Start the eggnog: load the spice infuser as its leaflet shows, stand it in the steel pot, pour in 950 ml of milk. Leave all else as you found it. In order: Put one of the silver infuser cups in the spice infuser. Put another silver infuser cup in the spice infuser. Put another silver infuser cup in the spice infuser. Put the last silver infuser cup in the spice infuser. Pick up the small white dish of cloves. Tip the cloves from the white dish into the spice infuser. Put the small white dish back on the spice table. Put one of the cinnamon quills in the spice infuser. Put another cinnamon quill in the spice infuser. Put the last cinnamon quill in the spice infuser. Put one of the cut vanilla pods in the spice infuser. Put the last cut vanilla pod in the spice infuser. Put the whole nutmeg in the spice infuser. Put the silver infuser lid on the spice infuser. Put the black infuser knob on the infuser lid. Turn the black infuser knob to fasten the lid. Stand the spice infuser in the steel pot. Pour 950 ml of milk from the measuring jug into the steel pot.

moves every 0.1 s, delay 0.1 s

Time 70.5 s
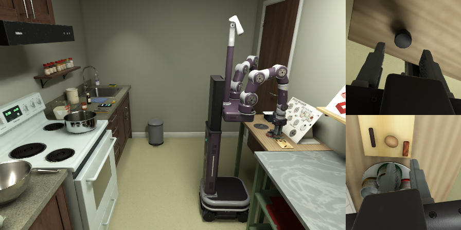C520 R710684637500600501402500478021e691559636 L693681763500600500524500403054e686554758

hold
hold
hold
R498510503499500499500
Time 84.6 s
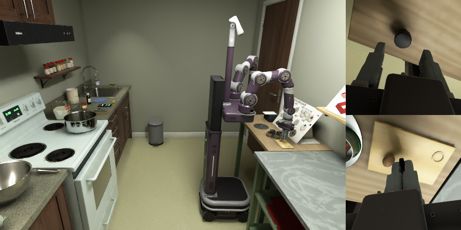C520 R719687628500600499546499411006e695564630 L693681763500600500524500403054e686554758

R510498551502518500500
R510501551502518500500
R508504544502518500500
R506505534502517500500
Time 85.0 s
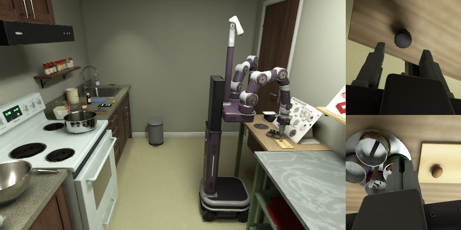C520 R724686651500600499520499402006e696565645 L693681763500600500524500403054e685554758

R503503519501511499500
hold
hold
hold
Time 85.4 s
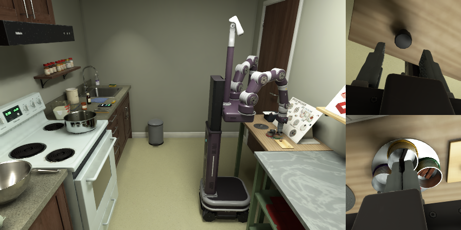C520 R726688660500600499503499400006e697568651 L693681763500600500524500403054e685554758

R500505499501500500500
R500509500
R500506500
R499501499500499500507
